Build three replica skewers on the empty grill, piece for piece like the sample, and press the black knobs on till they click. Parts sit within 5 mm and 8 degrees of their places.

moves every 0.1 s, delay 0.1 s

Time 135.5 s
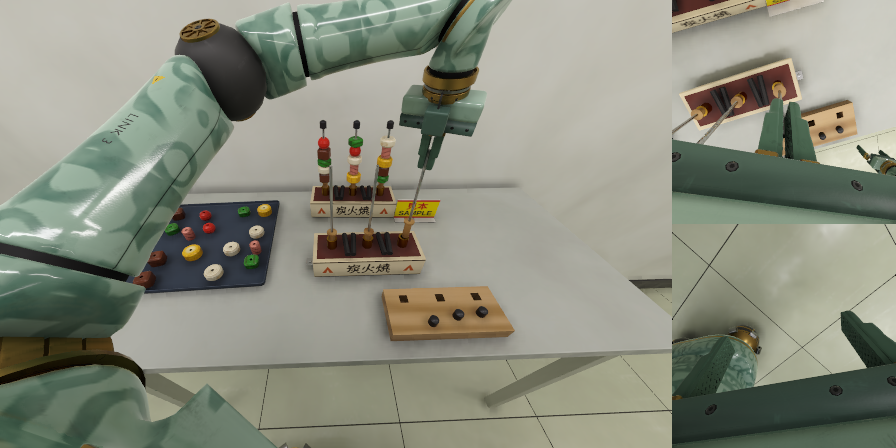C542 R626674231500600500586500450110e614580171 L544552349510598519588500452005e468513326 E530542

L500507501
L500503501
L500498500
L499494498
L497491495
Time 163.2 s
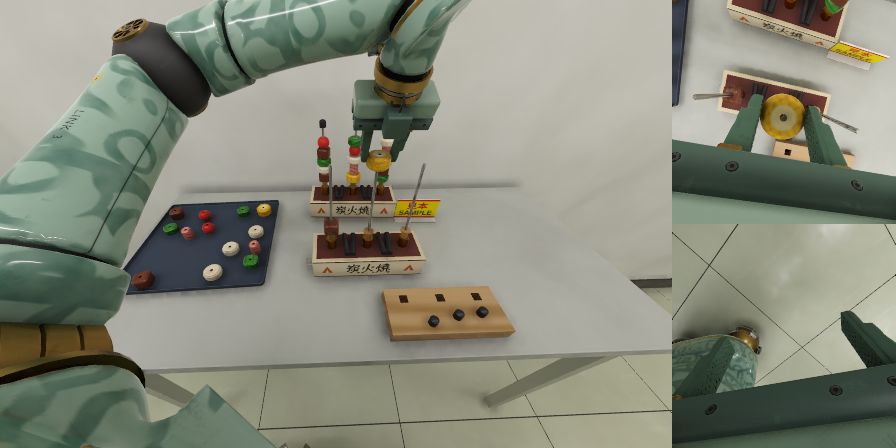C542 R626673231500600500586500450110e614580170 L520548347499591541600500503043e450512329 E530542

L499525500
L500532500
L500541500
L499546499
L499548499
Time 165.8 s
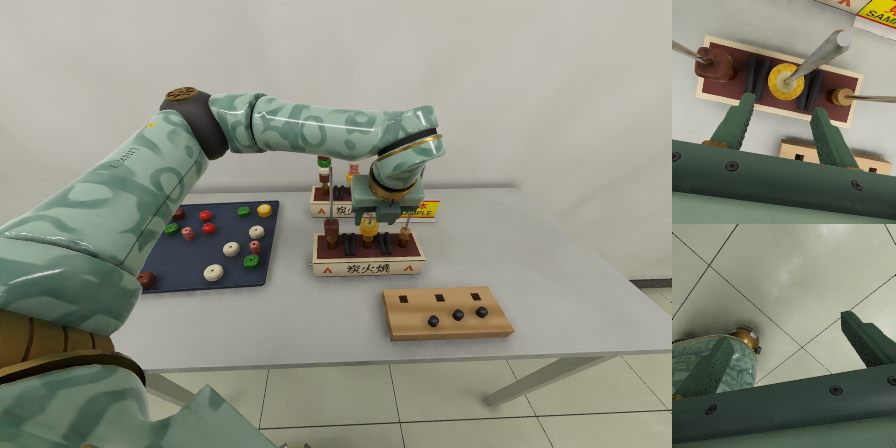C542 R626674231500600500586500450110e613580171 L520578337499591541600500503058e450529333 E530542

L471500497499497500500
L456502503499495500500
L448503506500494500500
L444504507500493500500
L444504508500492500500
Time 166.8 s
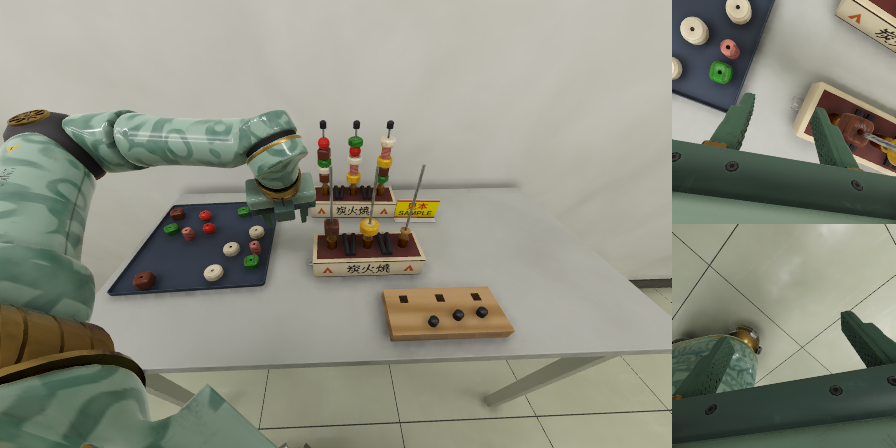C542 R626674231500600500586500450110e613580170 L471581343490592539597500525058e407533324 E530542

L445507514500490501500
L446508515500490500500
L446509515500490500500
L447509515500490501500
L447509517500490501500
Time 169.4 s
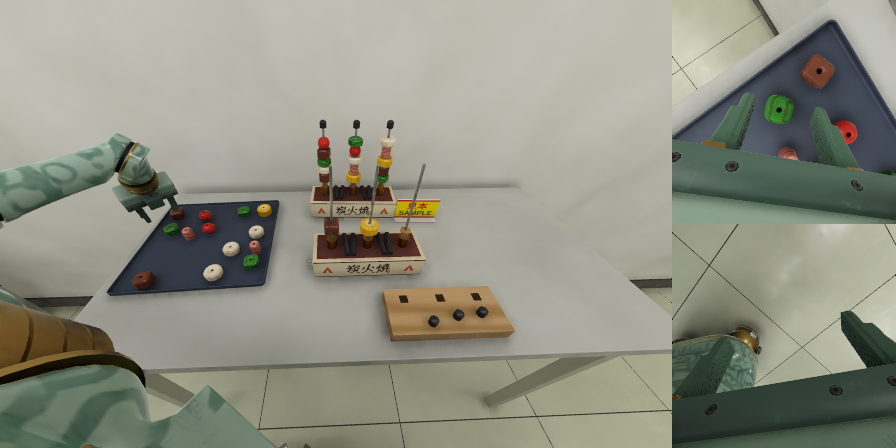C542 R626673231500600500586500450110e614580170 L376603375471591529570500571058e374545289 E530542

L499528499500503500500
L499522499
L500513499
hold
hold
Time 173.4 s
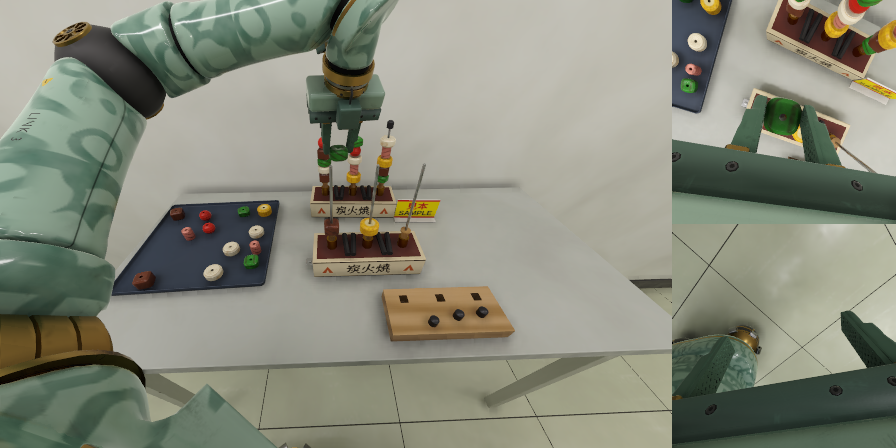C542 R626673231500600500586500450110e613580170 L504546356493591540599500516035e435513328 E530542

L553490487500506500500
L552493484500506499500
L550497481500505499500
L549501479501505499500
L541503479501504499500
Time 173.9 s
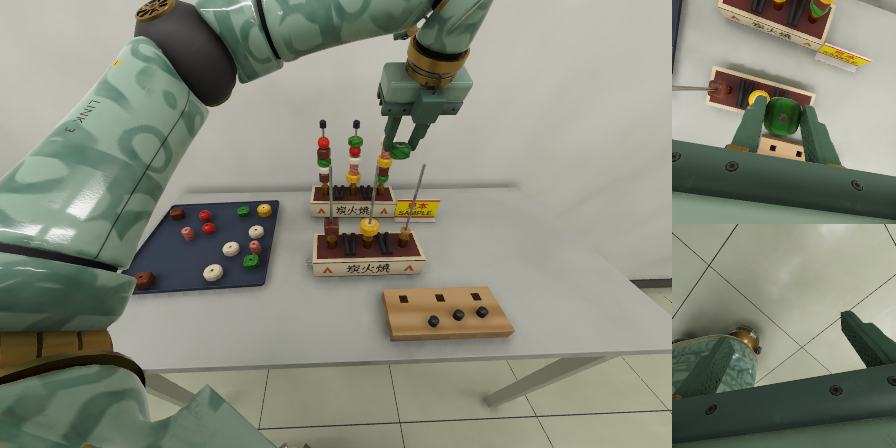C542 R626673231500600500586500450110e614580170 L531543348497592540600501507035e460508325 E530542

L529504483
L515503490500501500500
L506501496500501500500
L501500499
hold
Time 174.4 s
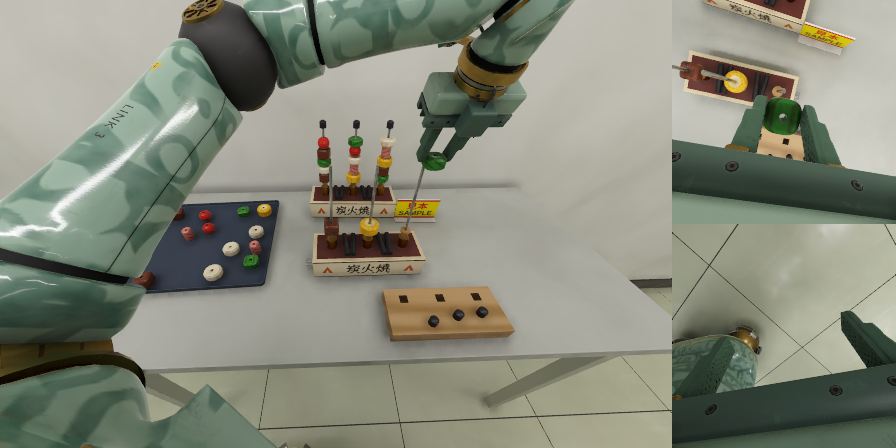C542 R626673231500600500586500450110e613580170 L543544341498591541600500503035e472509322 E530542

hold
hold
L499499506
L498500513
L498501516
L498502514
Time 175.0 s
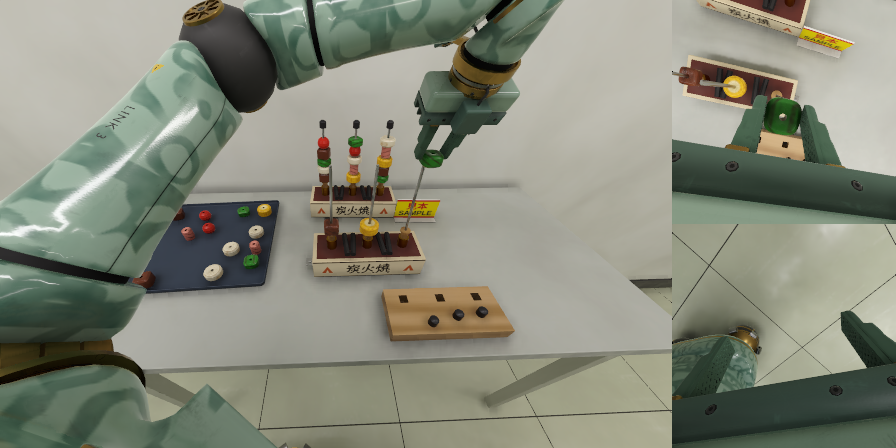C542 R626673231500600500586500450110e613580170 L542545345498591541600500503035e472509322 E530542

L498502508
L499503502
L500506500
L500510499
L499514500
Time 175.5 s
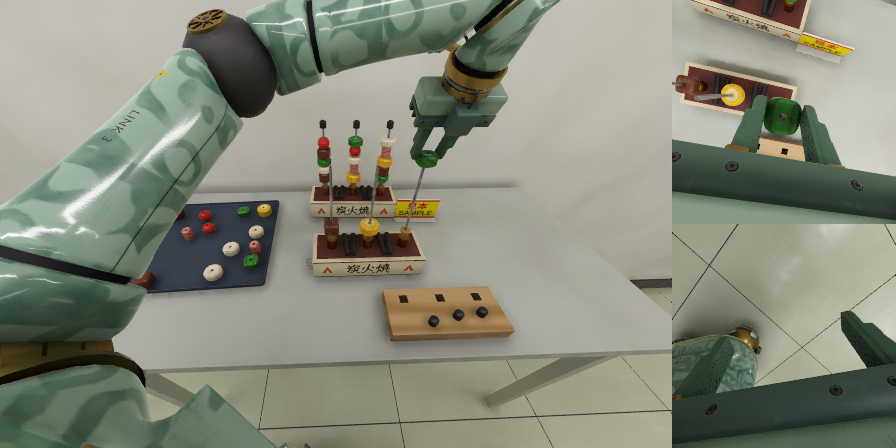C542 R626673231500600500586500450110e613580170 L542547348498591541600500503035e472511323 E530542

L499518500
L499525500
L499532499
L499540499e498529510
L500545499e499531509
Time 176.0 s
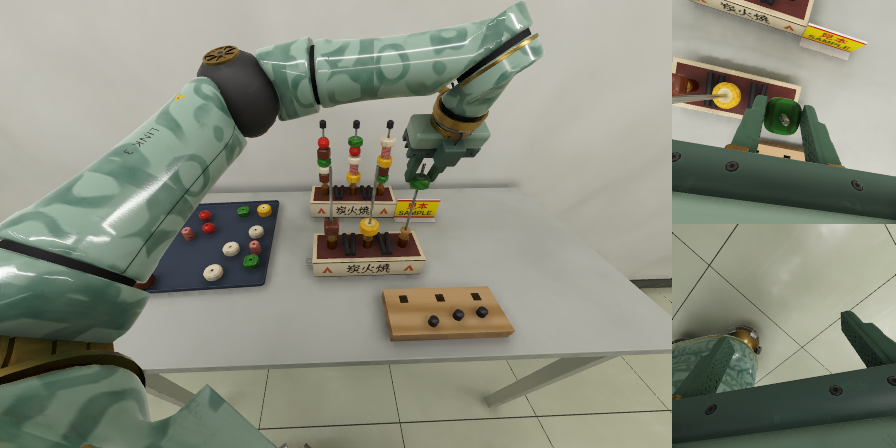C542 R626673231500600500586500450110e613580170 L542560348499591541600500503035e471518326 E530542

L499548500
L499546500e498523505
L499540499e500517503
L500532499e500516502
L500522499
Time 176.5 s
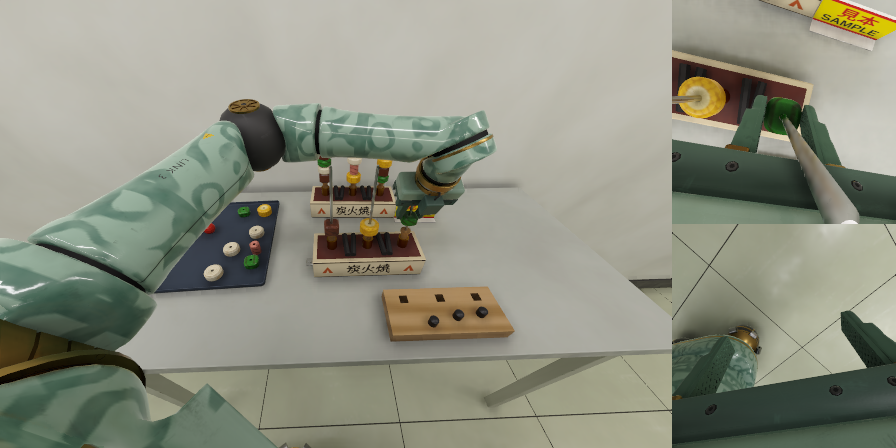C542 R626674231500600500586500450110e613580170 L542584348499591541600500503035e470532330 E530542

L499515499
L499507499
hold
hold
L499503500499500500525
hold
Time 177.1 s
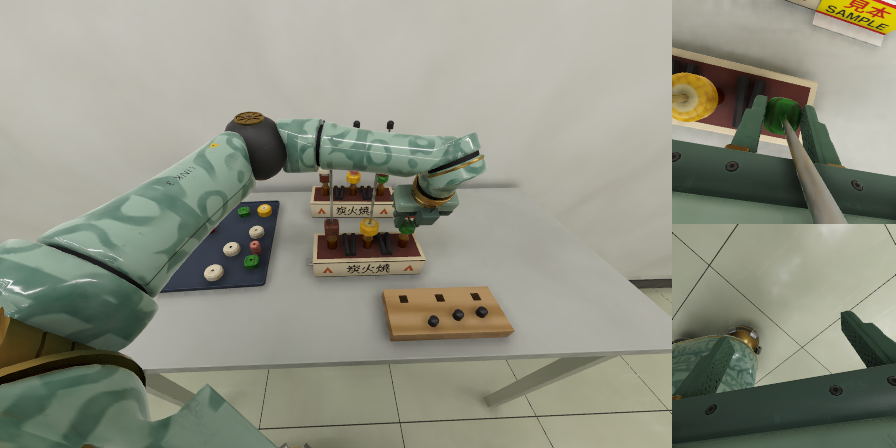C542 R626674231500600500586500450110e613581171 L542589348499591541600500503035e470536330 E530542

hold
hold
hold
hold
L500497499
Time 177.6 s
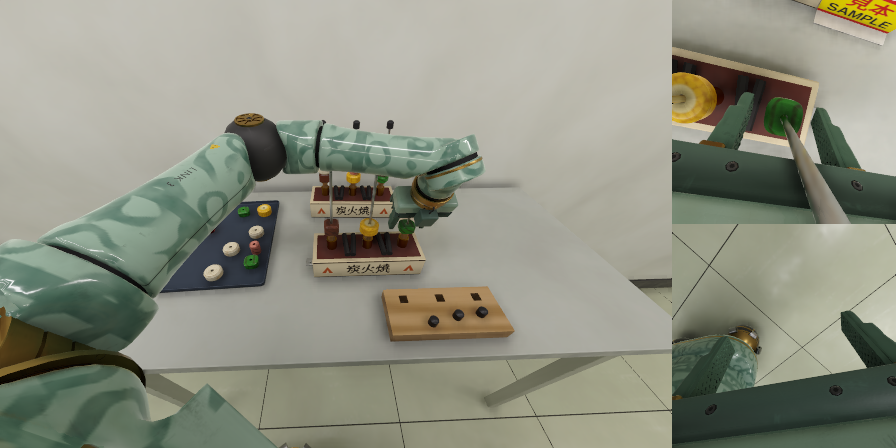C542 R626674231500600500586500450110e613580170 L542590348499592540600500503060e470536330 E530542

L500489498
L500480496
L500474487
L501474477
L501480472
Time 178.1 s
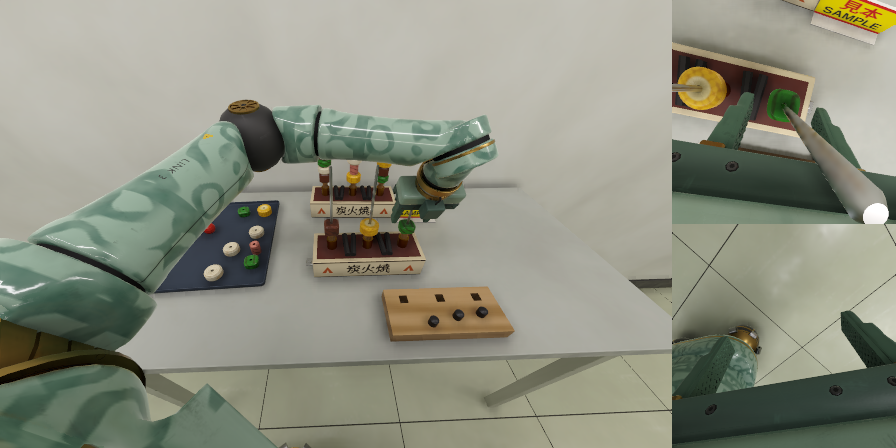C542 R626674231500600500586500450110e613580170 L542582344499591540600499503060e470532330 E530542

L499488473
L488494481500500501500
L475496490
L459498496
L448499498
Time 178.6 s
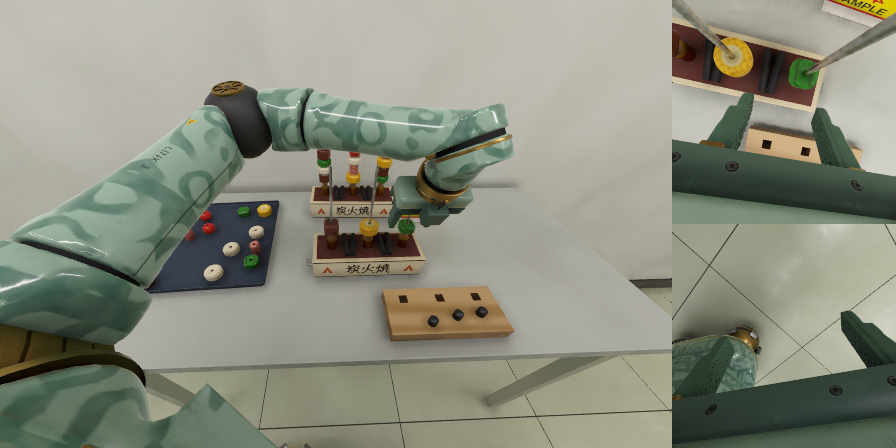C542 R626674231500600500586500450110e613580171 L535577335499591541600500503060e467527330 E530542

L443500500
L442502502
L441504504
L441505505
L441507506
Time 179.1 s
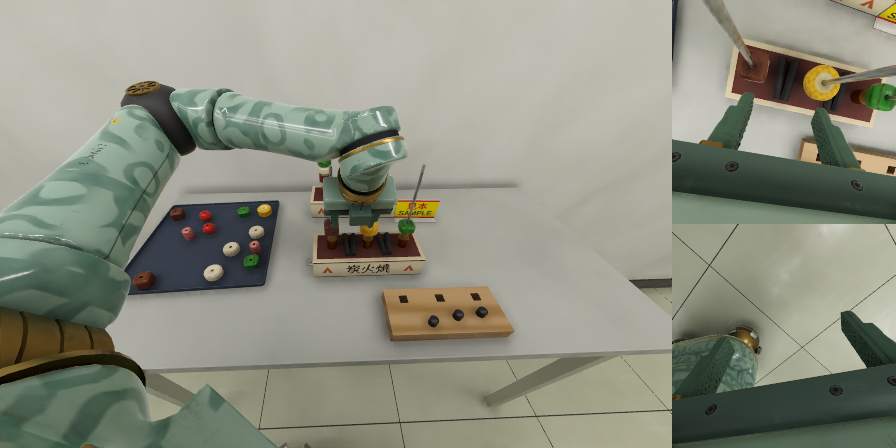C542 R626674231500600500586500450110e613580170 L506578336499591541600500503060e439527333 E530542

L442508508
L443510509
L443512510
L444514511
L445515512
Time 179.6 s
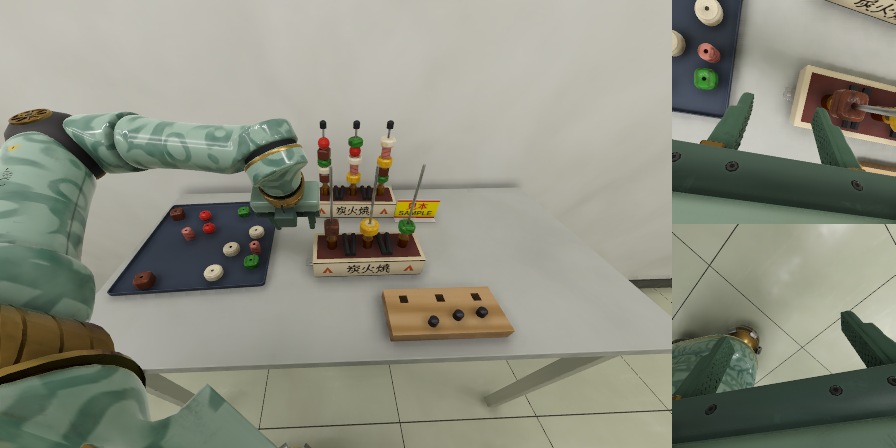C542 R626674231500600500586500450110e613580170 L476583341499591541600500503060e407533324 E530542

L447516513500500500500
L447517514
L448519514
L449521515
L450521515
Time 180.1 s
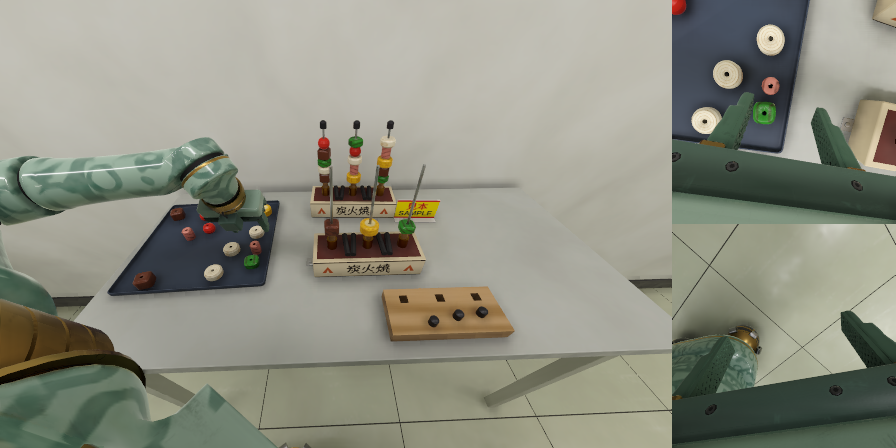C542 R626674231500600500586500450110e614580171 L448593348499591541600500502060e382542302 E530542

L452521514
L462517511e487507476
L475511507
L488505504
hold
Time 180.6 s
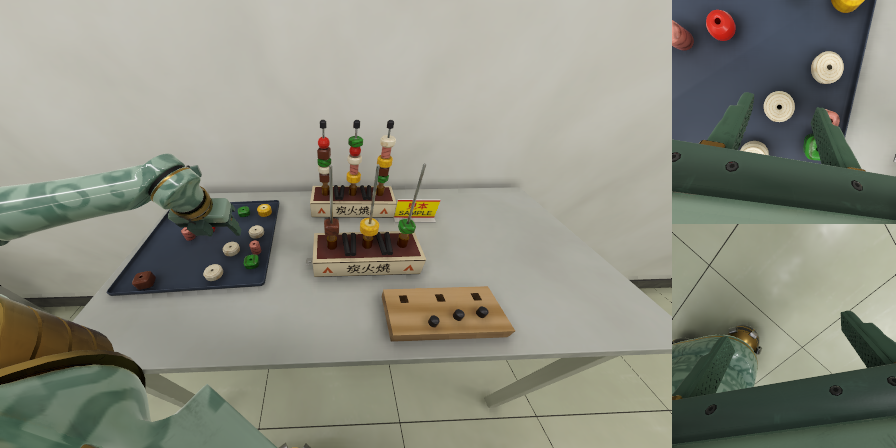C542 R626673231500600500586500450110e614580170 L429601354499591541600500503060e373545286 E530542

hold
hold
hold
L501505501
L502512501
L501522502
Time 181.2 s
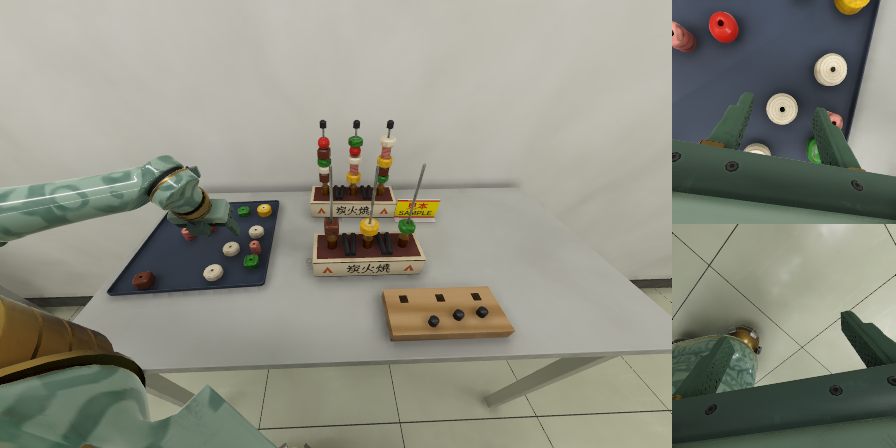C542 R626673231500600500586500450110e614580170 L428602355499591541600500503060e373545286 E530542

L500529501
L500526500
L500518499
L500508499
hold
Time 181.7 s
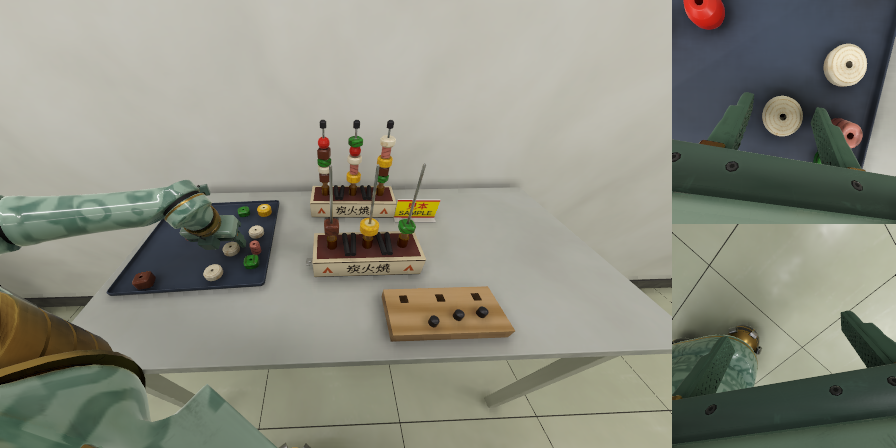C542 R626673231500600500586500450110e614580170 L429614355499591541600500503060e375545289 E530542

hold
L500500500500500500477
hold
hold
hold
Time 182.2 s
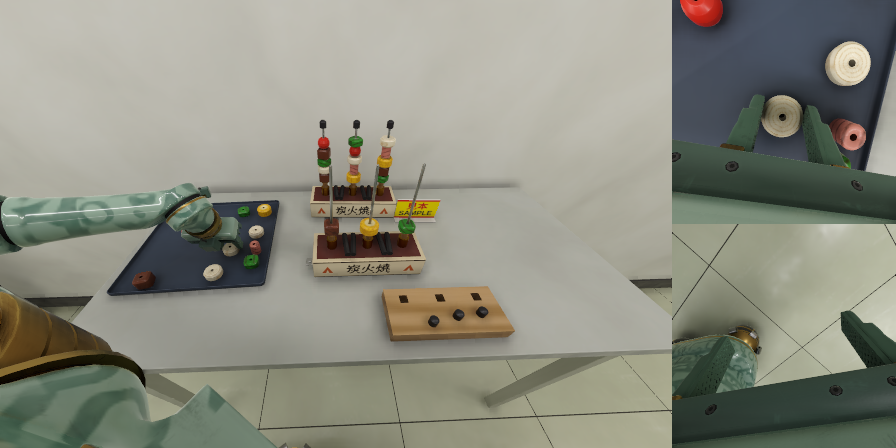C542 R626673231500600500586500450110e614580170 L429615355499591541600500503040e375545290 E530542

L500495500
L500486500500500500496
L503473499
L509462497
L519457496
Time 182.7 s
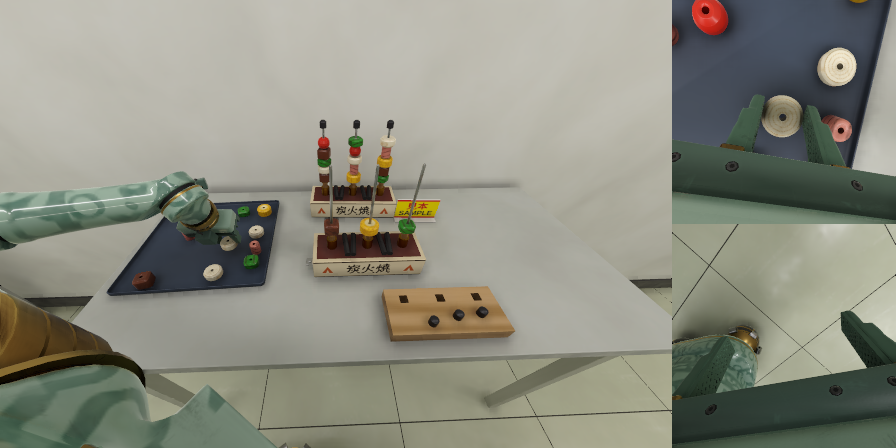C542 R626673231500600500586500450110e614580170 L430607355499591541600500503040e374544288 E530542

L530456494
L537459492
L541461491
L543463490
L544465489e528486538
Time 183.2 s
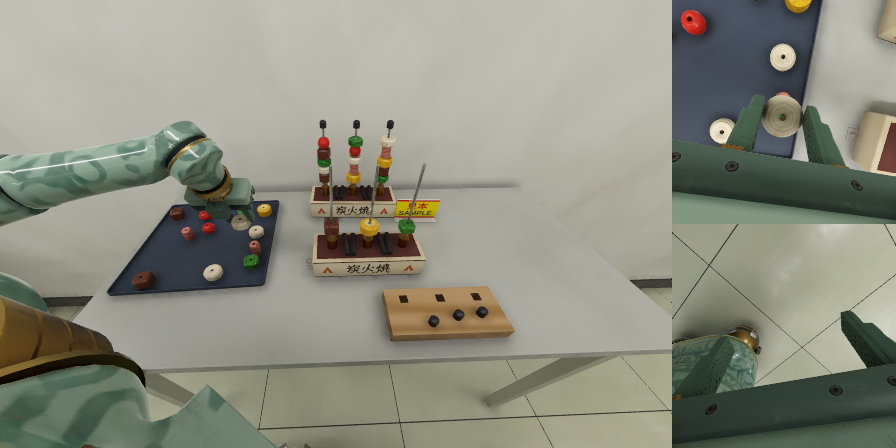C542 R626673231500600500586500450110e614580170 L447585351499591541600500503040e380542298 E530542

L544466488e532481537
L544465488e535477535
L543465488e540475532
L543465488e541475528
L543464488e543472523
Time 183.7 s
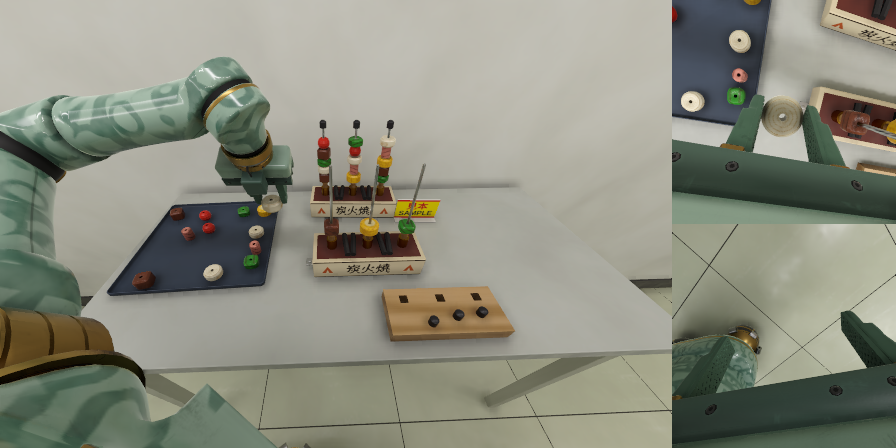C542 R626674231500600500586500450110e613580170 L470567344498591541600500503040e397532317 E530542

L542464488
L543464490
L542465493
L536470496
L527479498500500499500
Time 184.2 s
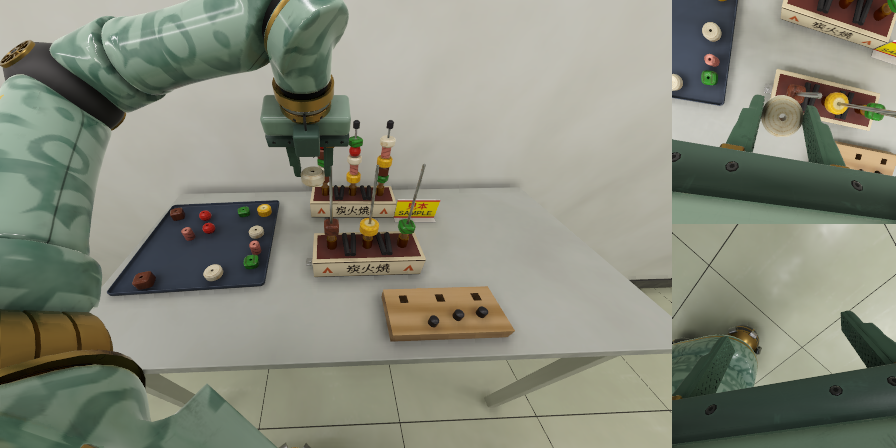C542 R626674231500600500586500450110e613580170 L492549339498591541600501503040e421516326 E530542

L516488499
L506495500
hold
hold
hold
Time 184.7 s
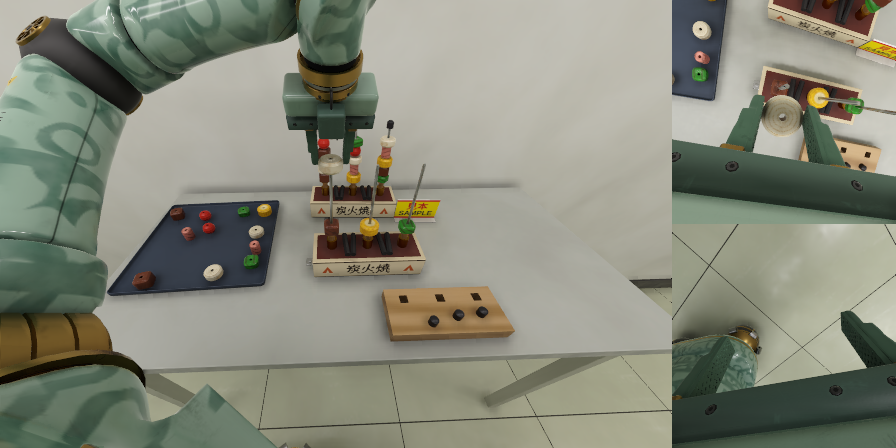C542 R626674231500600500586500450110e613580170 L498544339499591541600500503040e429512327 E530542

hold
L500500508
L500500516
L499501519
L499502516
L500503510
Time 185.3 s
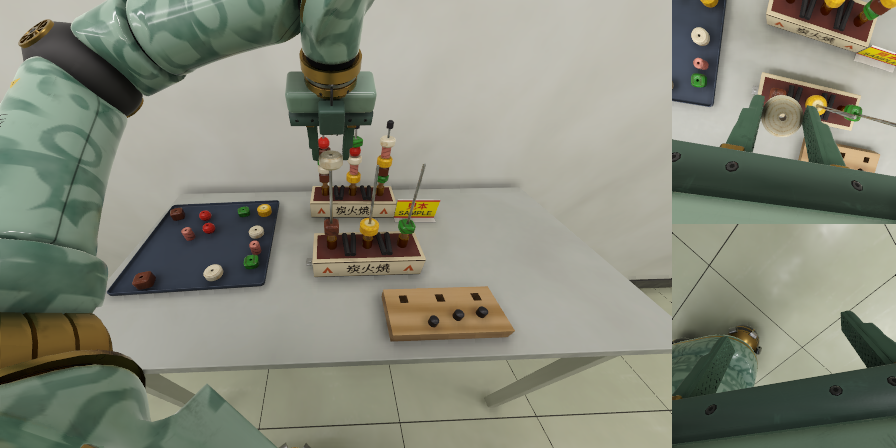C542 R626674231500600500586500450110e613580170 L498545344499592540600500503040e428513327 E530542

L500504504
L500506500
L499509499
L499514499
L500519500
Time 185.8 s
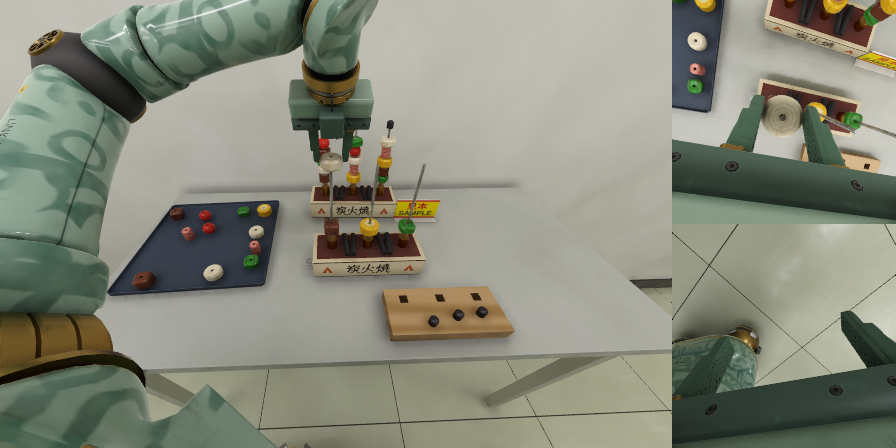C542 R626674231500600500586500450110e613580170 L498548347499591541600500503040e428515328 E530542

L500527500
L499535500
L499543499
L499548499
L499544499
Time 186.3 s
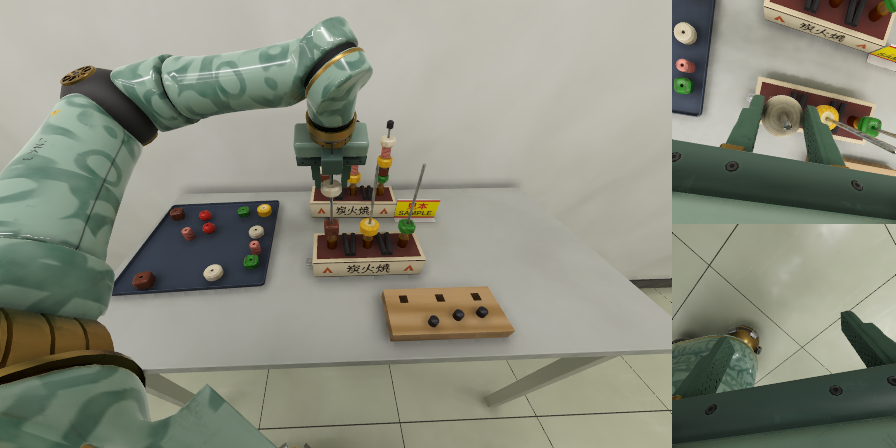C542 R626674231500600500586500450110e614580170 L498564347499591541600500503040e427524330 E530542

L499535499
L500524499
L500515499
L500507499
hold
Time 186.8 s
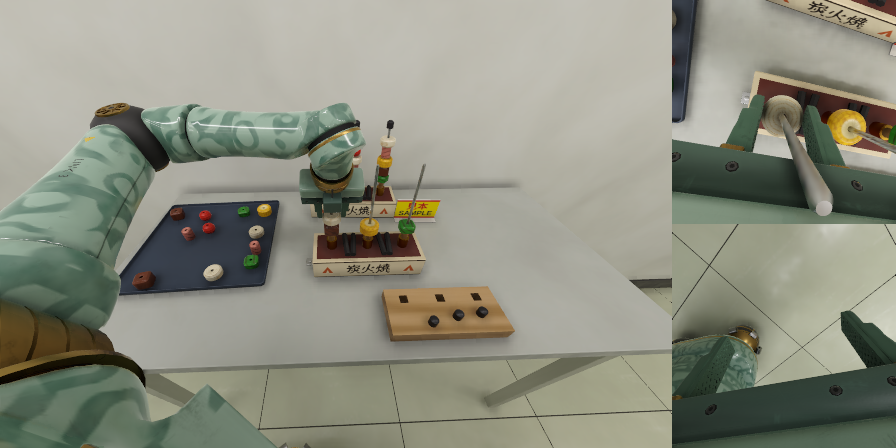C542 R626674231500600500586500450110e613580170 L498581347499591540600499503040e426534332 E530542

L499502500
hold
L499502500500500501516
hold
hold
hold
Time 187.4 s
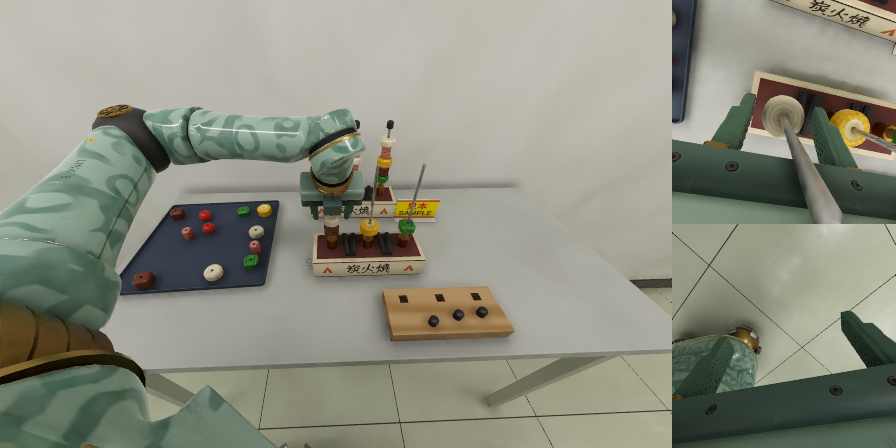C542 R626674231500600500586500450110e613580170 L498582347499591541600500503056e426534332 E530542

L500498498
L500494493
L501491486
L501489475
L500491468
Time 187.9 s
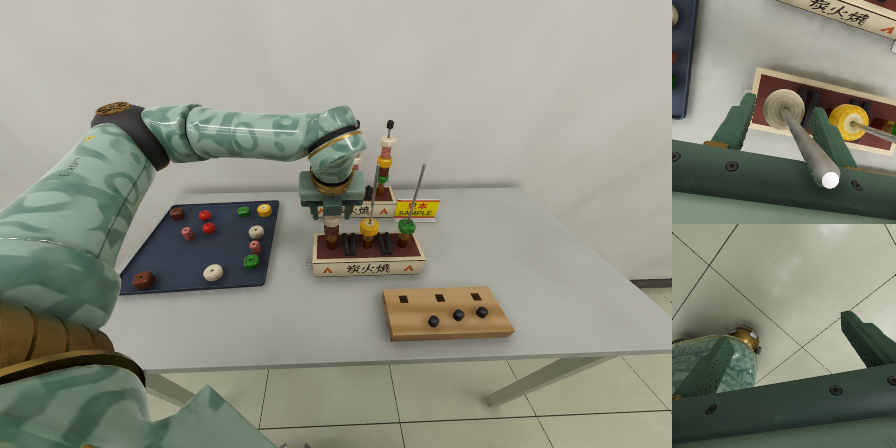C542 R626674231500600500586500450110e613580170 L498580344499591541600500503056e427533332 E530542

L496495473
L490500484499502500500
L477507496499505500500
L464514505499508500500
L455518512500511500500
